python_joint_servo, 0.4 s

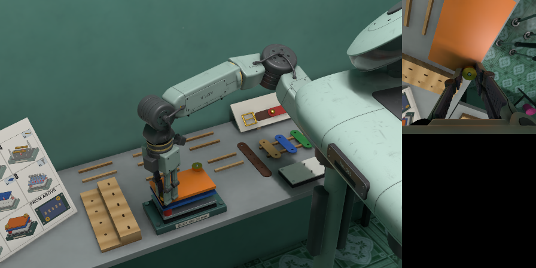R joints -5 112 -86 107 -67 87 168, 449 411 902, -1 1 -100, -83 -56 0, 27. Torso joints 593. Base. Camera -557 571 1774, 80 -21 -57, -29 -96 -5
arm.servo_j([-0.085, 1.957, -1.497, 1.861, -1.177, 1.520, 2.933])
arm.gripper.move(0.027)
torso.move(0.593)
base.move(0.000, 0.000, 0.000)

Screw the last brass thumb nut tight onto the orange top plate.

arm.servo_j([-0.086, 1.955, -1.495, 1.861, -1.179, 1.524, 2.903])
arm.gripper.move(0.038)
